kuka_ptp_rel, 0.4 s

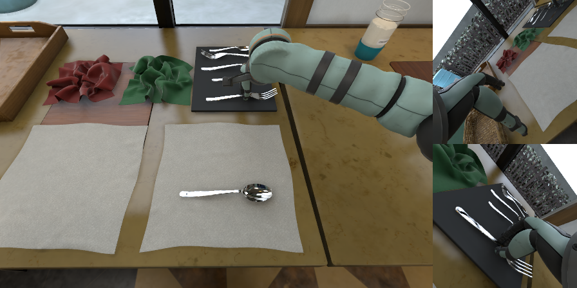R joints 93 42 -66 81 73 -82 84, 697 -77 20, 0 0 -100, 100 7 0, 7, tips 13 27 105, 18 46 105, 3 48 105. L joints -43 71 89 133 125 -92 47, 344 442 186, 0 0 -100, -100 0 0, 81, tips 13 10 103, 18 -89 104, 3 -89 105. Torso joints 94. Base. Head 0 35. Camera 257 2 422, 56 0 -83, 0 -100 0

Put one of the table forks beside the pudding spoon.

R: PTP_REL {A1 0.00, A2 -0.02, A3 0.00, A4 -0.05, A5 0.00, A6 0.02, A7 -0.04}
R: GRIP(0.0)
R: SET_thumb({thumb_x 0.9, thumb_y 5.3, thumb_z -1.3})
R: SET_index({index_x -0.9, index_y -3.5, index_z -0.3})
R: SET_middle({middle_x 0.0, middle_y -1.0, middle_z -0.7})
